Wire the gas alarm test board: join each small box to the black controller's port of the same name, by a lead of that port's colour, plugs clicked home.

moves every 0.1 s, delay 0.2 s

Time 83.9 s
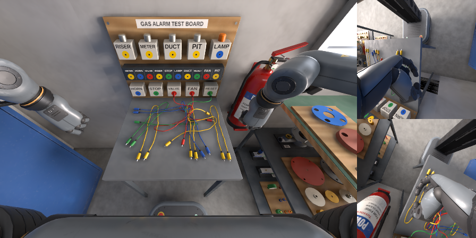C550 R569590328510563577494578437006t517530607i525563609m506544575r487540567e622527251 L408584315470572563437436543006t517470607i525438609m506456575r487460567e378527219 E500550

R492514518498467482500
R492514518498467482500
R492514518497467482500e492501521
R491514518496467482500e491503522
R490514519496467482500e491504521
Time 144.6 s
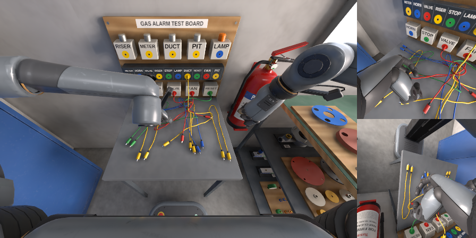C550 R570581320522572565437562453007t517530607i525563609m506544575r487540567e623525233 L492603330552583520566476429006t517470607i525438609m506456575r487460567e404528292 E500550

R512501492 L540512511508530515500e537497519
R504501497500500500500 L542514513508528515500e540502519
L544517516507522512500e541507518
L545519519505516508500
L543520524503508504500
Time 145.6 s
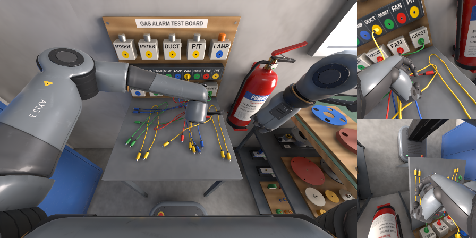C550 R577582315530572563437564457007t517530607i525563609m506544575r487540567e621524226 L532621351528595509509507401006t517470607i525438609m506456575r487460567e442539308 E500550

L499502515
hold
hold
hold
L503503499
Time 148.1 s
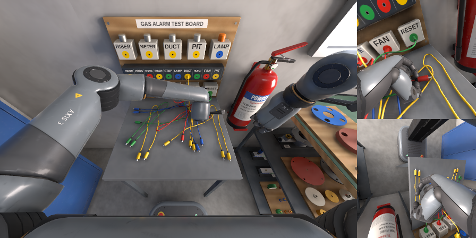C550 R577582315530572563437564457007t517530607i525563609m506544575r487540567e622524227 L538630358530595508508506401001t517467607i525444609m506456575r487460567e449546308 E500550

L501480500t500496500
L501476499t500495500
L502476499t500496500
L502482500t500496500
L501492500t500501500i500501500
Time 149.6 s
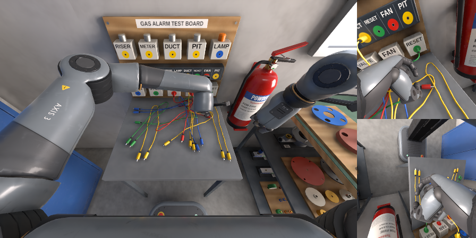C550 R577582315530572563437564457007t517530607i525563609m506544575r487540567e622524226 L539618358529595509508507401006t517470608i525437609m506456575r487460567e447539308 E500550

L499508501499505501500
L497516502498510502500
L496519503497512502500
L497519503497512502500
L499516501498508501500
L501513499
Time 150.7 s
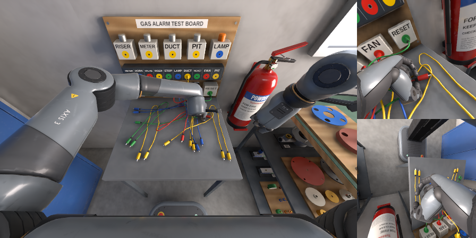C550 R577582315530572563437564457007t517530607i525563609m506544575r487540567e622524227 L538630358527596499489503401006t517469607i525437609m506456575r487460567e446547308 E500550

hold
L500503500t499508503i500494501
L500502500t499505502i500496500
L500501500t499511502i501490500
Lt500515501i501488499
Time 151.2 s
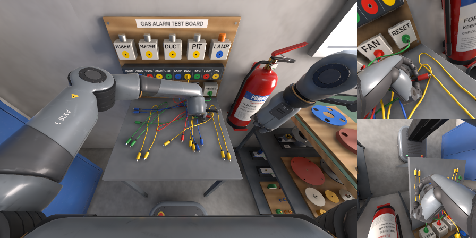C550 R577582315530572563437564457007t517530607i525563609m506544575r487540567e622524226 L538630358527596499489503401010t517471607i526434609m506456575r487460567e446547308 E500550

Lt500516501i501488500
Lt500512500i501492500
Lt499505500i500497500
Lt500494499i500506499m500500498r500500498
Lt500487497i499513497m500500497r500500497
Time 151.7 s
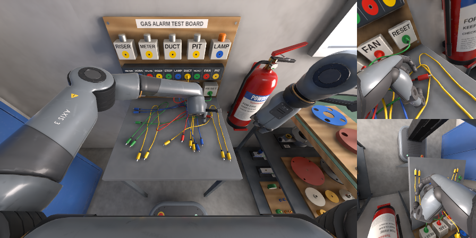C550 R577582315530572563437564457007t517530607i525563609m506544575r487540567e622524226 L538630358527596499489502401029t518485608i527422608m506456575r487460567e446547308 E500550

Lt501482496i499517495m500500497
Li499512497m500500497r500500497
Lt500493500i499505500m500500497r500500497
Lt499511503i501489505m500500503r500500503
Lt499508503i501493504
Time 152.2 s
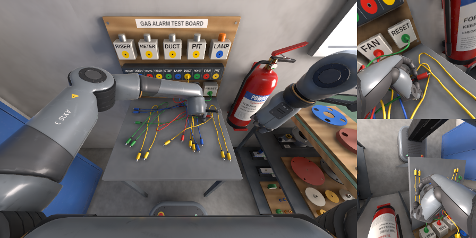C550 R577582315530572563437564457007t517530607i525563609m506544575r487540567e622524226 L538631358527596499489502401004t518468605i525439605m506456571r487460563e446547308 E500550

Lt499508502i500494503r500500505
L500502500t499500501i499504501r500500502
Lt499498501
Li500505500
Lt500497501i500504500
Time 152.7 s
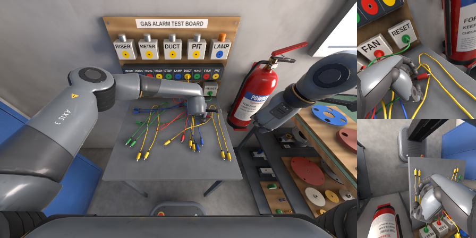C550 R577582315530572563437564457007t517530607i525563609m506544575r487540567e622524227 L538630358527596499489503401012t518474607i526434609m506456574r487460567e446547308 E500550

hold
Lt500497501
Lt500499500i500503499r500500499
Lt500493498i499508496m500500498r500500497
Lt501488495i499513493m500500497
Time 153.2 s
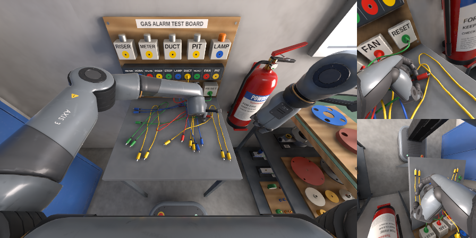C550 R577582315530572563437564457007t517530607i525563609m506544575r487540567e622524227 L538630358527596499489502401008t518471607i525438609m506456574r487460567e446547308 E500550

L500504500t499499501i500497501m500500501r500500501
L500503500t499504502r500500502
Lt499507503i501490504
Lt499507504i500493502r500500501
Lt499507504
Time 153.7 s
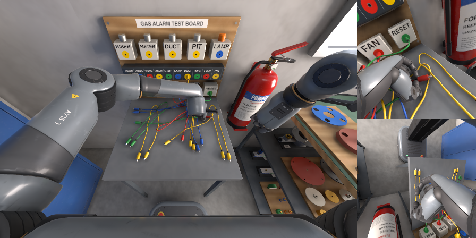C550 R577582315530572563437564457007t517530607i525563609m506544575r487540567e622524227 L538631359527596500489503401002t518466605i525438609m506456575r487460567e446547308 E500550

Lt499507504
Li500498501
Lt500501501i500503499m500500499r500500499
Lt500496499i499507497m500500497r500500497
L500505499t501491497i499511494
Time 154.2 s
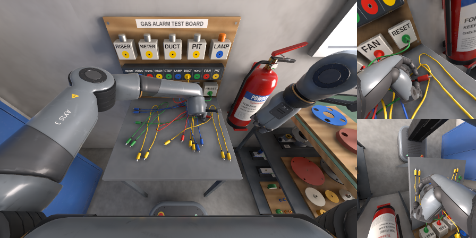C550 R577582315530572563437564457007t517530607i525563609m506544575r487540567e622524227 L538630359527596499489503401007t518468607i526434610m506456575r487460567e446547308 E500550

Lt501493498i500508496m500500497r500500497
Lt501490497i499509496m500500497r500500497
L500503500t501491497i499508497m500500497r500500497
Lt501491497i500508497m500500497r500500497
L500502500t501490497i499509497m500500497r500500497
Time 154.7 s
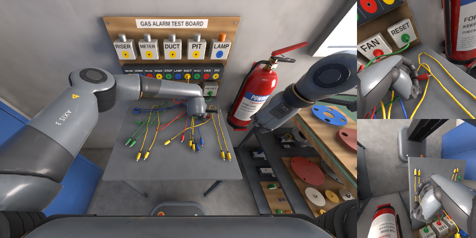C550 R577582315530572563437564457007t517530607i525563609m506544575r487540567e622524227 L538631358527596499489503401000t518461604i525444605m506456570r487460562e446547308 E500550

L500498500t501490496i499509496m500500497
L500493500t501489496i499510495m500500497r500499497
L501483500t501491496i499509495m500500497
L502476500t501495498i499506498m500500497
L502474499t501498500i500503500m500499498r500499499
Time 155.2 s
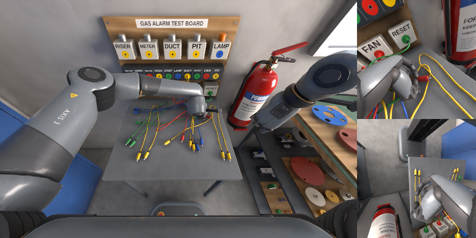C550 R577582315530572563437564457007t517530607i525563609m506544575r487540567e622524226 L538627358527596499489503401000t517459605i525444607m506456566r487459558e446545308 E500550

L502477499t501499500i500502500m500500501r500499500
L501487500m500500503r500499502
Lt501497499i500503498
hold
Lt501496499i499504498
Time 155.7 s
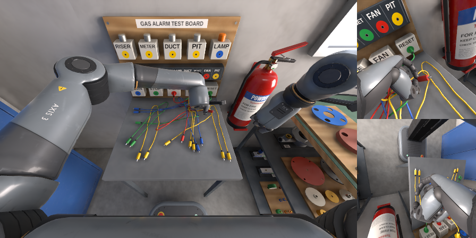C550 R577582315530572563437564457007t517530607i525563609m506544575r487540567e622524226 L539619358527596500489503401000t517460607i525444608m506456566r487458559e444540308 E500550

L500500498t501495498i499505497m500500499r500500499
L501501491m500500498
L501501484t502494498i500506497r500500498
L501502477m500499498
L502502473
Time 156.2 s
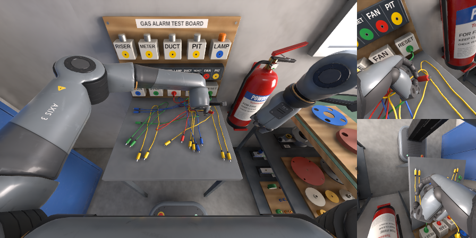C550 R577582315530572563437564457007t517530607i525563609m506544575r487540567e622524226 L539619354527596499489503401000t517460607i525444609m506456565r487458558e444540308 E500550

L502502472t501494497i499507496
L502502474
L501502478
L501502483t502497499i500504498m500501501
L501501491m500501502r500500502
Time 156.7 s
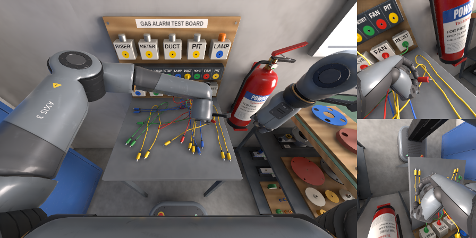C550 R577582315530572563437564457007t517530607i525563609m506544575r487540567e622524226 L540620340527596499489503401000t516459607i525445609m506455564r487458557e444537307 E500550

hold
Lm500500503r500501503
hold
hold
L500498500499498499500
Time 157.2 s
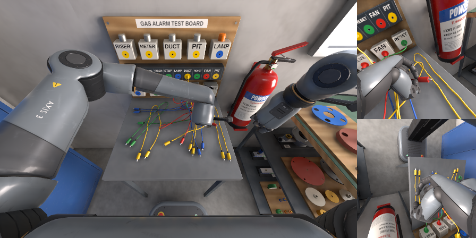C550 R577582315530572563437564457007t517530607i525563609m506544575r487540567e622524226 L540621338527596499489502401000t517459607i525445609m506456567r487459560e444537307 E500550

L500490501497492496500
L499482503494485493500
L499479506491478490500
L499478508489473487500
L499479509488471486500
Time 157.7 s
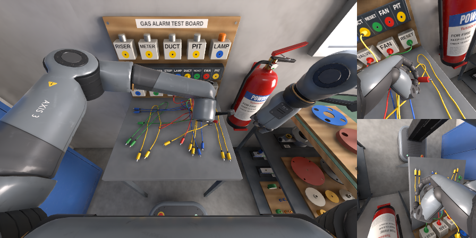C550 R577582315530572563437564457007t517530607i525563609m506544575r487540567e622524226 L540614340537593498510493401000t517459607i525444609m506455568r487459560e442537307 E500550

L499479510488469485500m500501501r500500501
L500482510488469485500
L500483510487469484500m500500502
L500484511487470484500r500500501
L500485512487470485500
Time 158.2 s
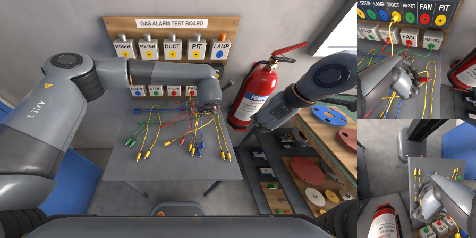C550 R577582315530572563437564457007t517530607i525563609m506544575r487540567e622524226 L541603345562579505556461427000t517459607i525444609m506456569r487459561e441539308 E500550

L501485512486470485500m500500501
L501485512486469485500r500500501
L501487513486470486500
L502487515485470486500
L501487517484470485500
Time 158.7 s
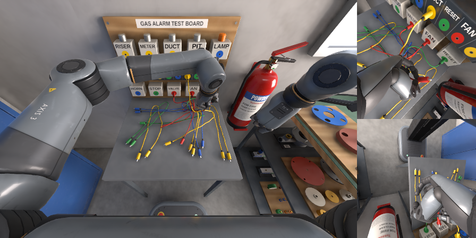C550 R577582315530572563437564457007t517530607i525563609m506544575r487540567e622524226 L542594353573563525568430480000t517459607i525444609m506456570r487459562e443543308 E500550

L502488518485471486500
L502490519485473487500
L502491520486476488500
L501493522489482491500
L501494524492488494500
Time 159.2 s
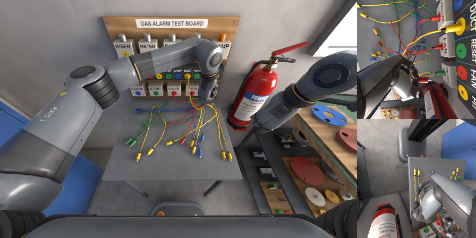C550 R577582315530572563437564457007t517530607i525563609m506544575r487540567e622524226 L542588365569556546544417535000t517459607i525444609m506456570r487459563e448546308 E500550

L501497523496494497500
L500499520499498499500
L500500512
hold
hold
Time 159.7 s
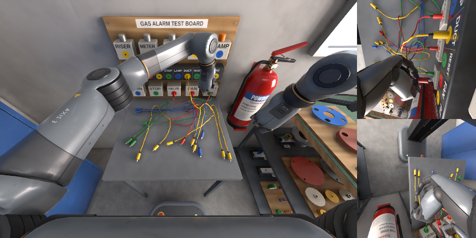C550 R577582315530572563437564457007t517530607i525563609m506544575r487540567e622524226 L543586376567556549535419546000t517459607i525444609m506456570r487459563e457547307 E500550

hold
hold
L501501505500497498500
L503502508499495497500
L502501505
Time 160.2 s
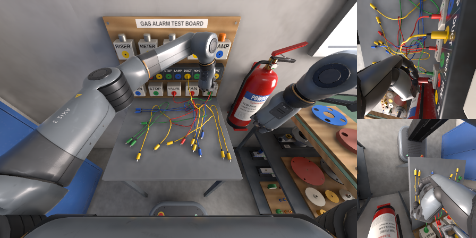C550 R577582315530572563437564457007t517530607i525563609m506544575r487540567e622524226 L543586377566555550533418547000t517459607i525444609m506456570r487459563e457547307 E500550

L501500502500499500500
hold
hold
hold
L500500501
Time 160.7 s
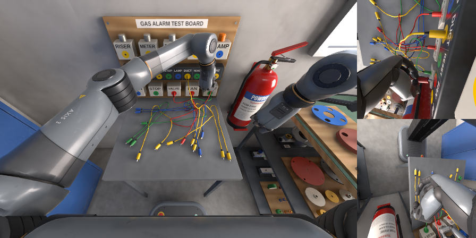C550 R577582315530572563437564457007t517530607i525563609m506544575r487540567e622524226 L544587378566555552531418548000t517459607i525444609m506456570r487459563e459547307 E500550

L500500504
L500500505
L499499504
L499498503
L497498502501499500500
L496498500502499500500
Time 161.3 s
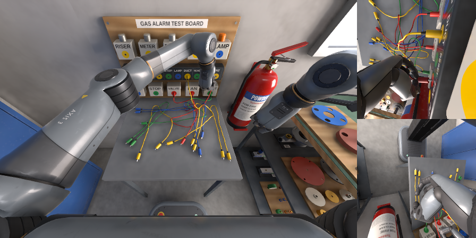C550 R577582315530572563437564457007t517530607i525563609m506544575r487540567e622524226 L543587380566555552531418548000t517459607i525444609m506456570r487459563e461547306 E500550

L495497500503499501500
L494497500
L493496500503500502500
L492495500503500502500
L493495501503499501500t502495497i500506497
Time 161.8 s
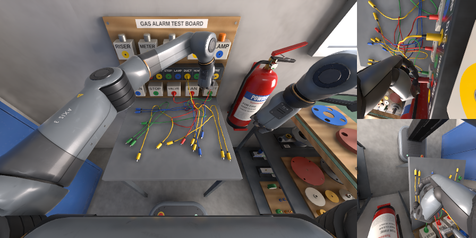C550 R577582315530572563437564457007t517530607i525563609m506544575r487540567e622524226 L542586380564554554531417546000t516460608i525444609m506456570r487459563e456546307 E500550

L494496502503499501500
L495497502
Lt502494496i499507496m500500499r500500499
hold
Lt502493496i499508496m500500498r500500498
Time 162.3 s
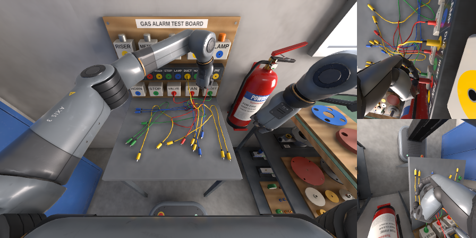C550 R577582315530572563437564457007t517530607i525563609m506544575r487540567e622524226 L539584380563553557532415542000t516460608i525444609m506456570r487459563e453545308 E500550

Lt503492496
L498500503t503491495i499509495m500500498
L498500505
L498500506
L498499507t503490494i499511494m500500499r500499498
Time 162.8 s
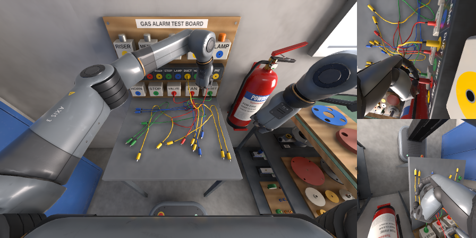C550 R577582315530572563437564457007t517530607i525563609m506544575r487540567e622524227 L539584380563553557532415542000t516459608i525444609m506456568r487459561e454545308 E500550

L498498508
L498498508t504489493i499512493m500500498
L499499507
L500499507t504488493i499513493r500500499
L501500508
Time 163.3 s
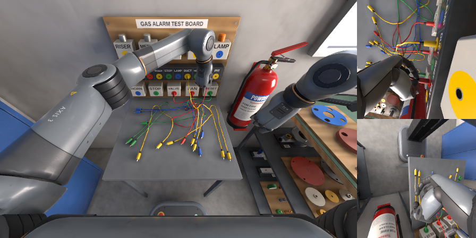C550 R577582315530572563437564457007t517530607i525563609m506544575r487540567e622524227 L539583381563553557533416543000t515459607i525444609m506456566r487458559e455545308 E500550

L501501507t504487492i499514492m500499499r500500499
L499501504
L498501500t505486491i499515491m500499498r500499499
L498500499
L499500498
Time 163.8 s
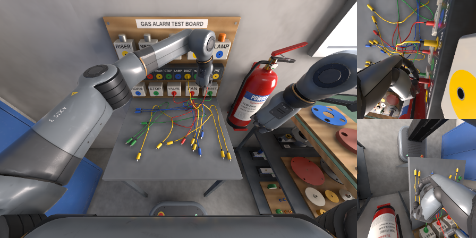C550 R577582315530572563437564457007t517530607i525563609m506544575r487540567e622524226 L539584381563553557532415542000t515458607i525445609m506455564r487458558e454545308 E500550

L499499497
hold
hold
hold
L500499498t504488492i499513492m500501501r500501500
Lt503497496i500505496m500501505r500502504
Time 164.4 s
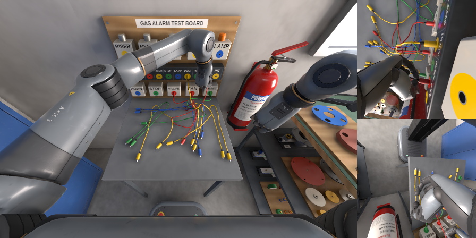C550 R577582315530572563437564457007t517530607i525563609m506544575r487540567e622524226 L539584381563553557532415542000t515459607i525445609m506455564r486457557e454545307 E500550

Lt502507499i500496499m500503508r500503507
L500499499t502511500i501492500m500500507r500500507
Lt502511501i501491501m500500506r500500506
Lt501507501m500499505r500500504
Lt500502500i500498500m500500503
Li500501500
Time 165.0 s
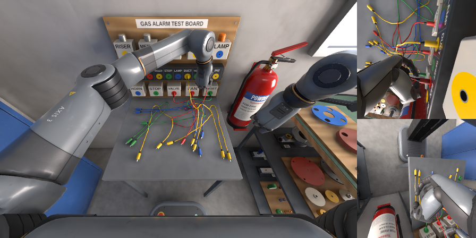C550 R577582315530572563437564457007t517530607i525563609m506544575r487540567e622524226 L539584381563552557532415542007t517470608i525437609m506456573r487459566e454545308 E500550

Li500501500
L499499499
L498498497
L496497496
L493495491
L491492483
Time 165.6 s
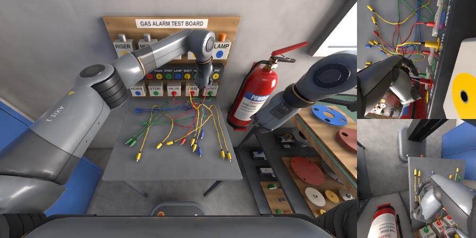C550 R577582315530572563437564457007t517530607i525563609m506544575r487540567e622524226 L538583380563553557532415542006t517470607i525437609m506456575r487459567e452544308 E500550

L489492474
L487494465
L483500461496495499500
L477506459490486496500
L473511461484479494500
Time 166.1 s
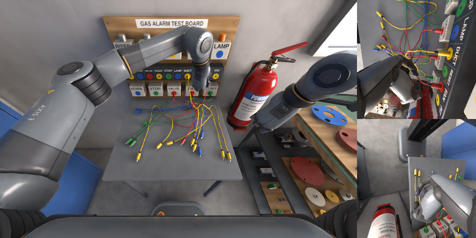C550 R577582315530572563437564457007t517530607i525563609m506544575r487540567e622524226 L532580366563552558532415543006t517470607i525437609m506456575r487459567e436543308 E500550

L473514466480476494500
L474515469478473494500
L476515473477473495500
L476516475476473497500
L477516477476473499500
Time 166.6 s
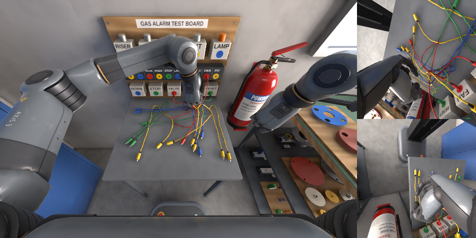C550 R577582315530572563437564457007t517530607i525563609m506544575r487540567e622524226 L517587347543567561498433575006t517470607i525437609m506456575r487459567e421549304 E500550

L478516479476473500500e483509492
Re501503501 L478517481475473501500e484509492
L478517482475474502500
L478519482474474503500
L478519483474475504500
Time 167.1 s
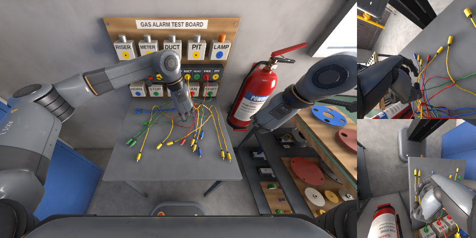C550 R577582315530572563437564457007t517530607i525563609m506544575r487540567e622525227 L504597335517591539455472585006t517470607i525437609m506456575r487459567e412555300 E500550

L477521484474476505500
L478523485475477506500
L478524486476478506500
L480525486478481506500
L483525488481484506500
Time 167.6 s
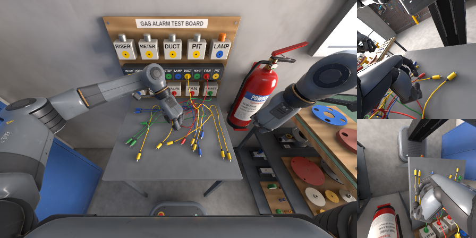C550 R577582315530572563437564457007t517530607i525563609m506544575r487540567e622525226 L491609324500600495421503561006t517470607i525437609m506456575r487459567e404563294 E500550

L487524491487489504500
L491524494494496502500
L495518496
L498508498
hold
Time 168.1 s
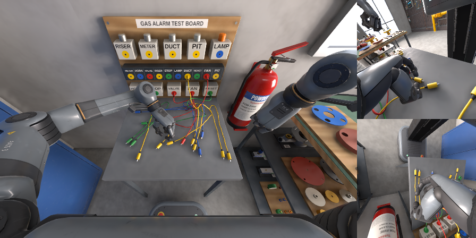C550 R577582315530572563437564457007t517530607i525563609m506544575r487540567e622525226 L483622318497595469410510542006t517470607i525437609m506456575r487459567e401569290 E500550

hold
L496507497
L492514495500499500500
L492515495
L496513496
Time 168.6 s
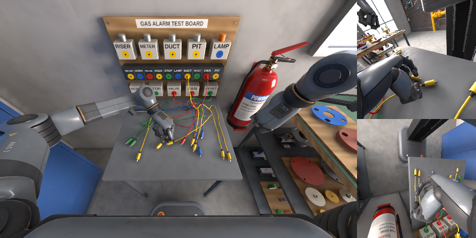C550 R577582315530572563437564457007t517530607i525563609m506544575r487540567e622525226 L482625317497595469410510542006t517470607i525437609m506456575r487459567e399570289 E500550

L499510498
L500507499
L500505500t500500501
hold
hold
